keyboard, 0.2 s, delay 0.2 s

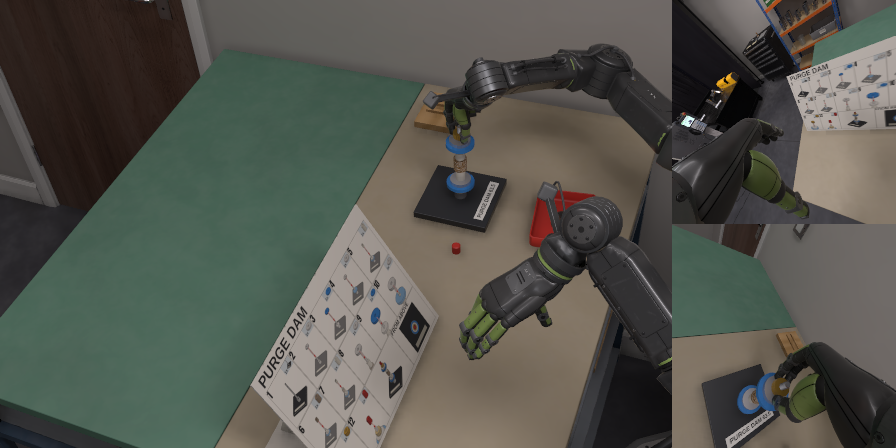R 121 1264 1510, -1 100 0, -26 0 96, 18, tips 13 28 124, 24 61 125, 6 61 126, -10 43 56, -22 42 51. L 132 1094 861, 0 100 0, 98 0 21, 96, tips 15 12 123, 21 -106 124, 4 -106 125, -13 -107 122, -28 -104 102. Base. Camera 1459, -7 70 71, 99 10 0

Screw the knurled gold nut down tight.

R> q1 z5 thumb -1 -9 1 index 1 7 1 middle 0 7 1
